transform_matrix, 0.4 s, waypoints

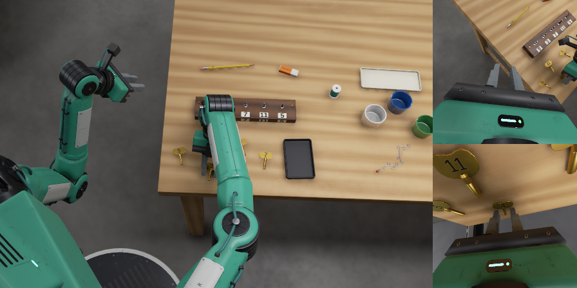R 527 129 16, -41 -41 -81, 70 -72 0, 24. L 481 423 152, 64 4 -76, 6 -100 -1, 25. Camera 283 -223 1212, 24 32 -92, 81 -58 1
right matrix: 0.584 0.699 -0.413 0.527 0.568 -0.715 -0.407 0.129 -0.580 0.003 -0.814 0.016; gripper: 0.024
left matrix: 0.763 0.057 0.644 0.481 0.039 -0.998 0.042 0.423 0.645 -0.007 -0.764 0.152; gripper: 0.025

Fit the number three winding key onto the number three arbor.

right matrix: 0.584 0.699 -0.413 0.527 0.568 -0.715 -0.407 0.129 -0.580 0.003 -0.814 0.015; gripper: 0.000
left matrix: 0.763 0.057 0.644 0.482 0.038 -0.998 0.043 0.423 0.645 -0.009 -0.764 0.152
